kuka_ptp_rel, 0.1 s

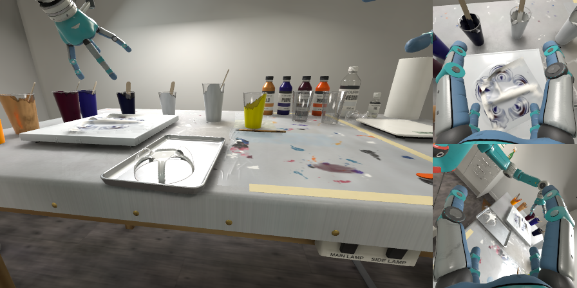R joints 50 45 -3 100 128 -83 46, 442 -167 1011, -18 97 -17, 98 19 1, 126, tips 0 -73 123, 72 0 123, 0 72 123, -72 0 123. L joints 70 61 -29 76 -118 74 -29, 697 399 949, 71 -6 -70, 43 -75 50, 126, tips 0 73 123, 73 0 123, 0 -73 123, -73 0 123. Torso joints 271. Camera 172 13 901, 94 13 -32, 14 -99 0

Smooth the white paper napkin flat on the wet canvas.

L: PTP_REL {A1 0.23, A2 0.08, A3 -0.16, A4 0.70, A5 -0.63, A6 0.60, A7 1.37}
L: GRIP(126.0)
